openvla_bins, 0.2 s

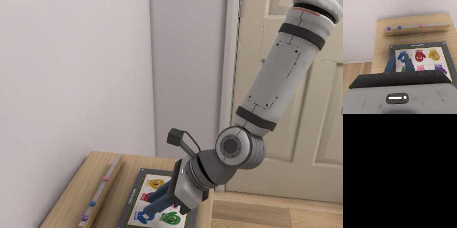R -38 183 690, -71 55 44, 17 -47 87, 24. Camera 548, -1 -88 -48

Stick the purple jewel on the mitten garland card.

95 124 121 128 131 129 56
